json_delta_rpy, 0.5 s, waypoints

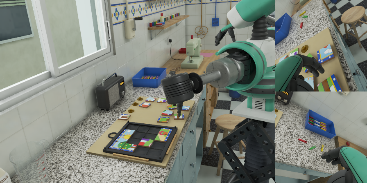R 295 -280 332, 0 -1 -100, 100 0 0, 96, tips 15 -12 123, 21 106 124, 4 106 125, -13 107 122, -28 104 102. L 342 153 53, 0 0 -100, -55 84 0, 63, tips 15 -8 125, 24 -86 125, 7 -86 126, -10 -40 66, -22 -39 60. Base. Camera -341 1153 638, 66 -67 -36, -73 -68 -8

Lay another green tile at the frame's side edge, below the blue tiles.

{"right": {"position": {"x": -0.1, "y": 0.0, "z": 0.0}}, "left": {"position": {"x": 2.8, "y": 0.2, "z": -27.5}, "grip": 0.67, "thumb": {"thumb_x": 0.2, "thumb_y": 0.4, "thumb_z": 0.0}, "index": {"index_x": 0.0, "index_y": -0.2, "index_z": 0.0}, "middle": {"middle_x": 0.0, "middle_y": -0.4, "middle_z": 0.0}, "ring": {"ring_x": 0.0, "ring_y": 0.7, "ring_z": -0.7}, "little": {"little_x": 0.2, "little_y": 0.0, "little_z": 0.1}}, "base": {"forward": 0.1, "left": 0.0, "turn_left": 0.0}}
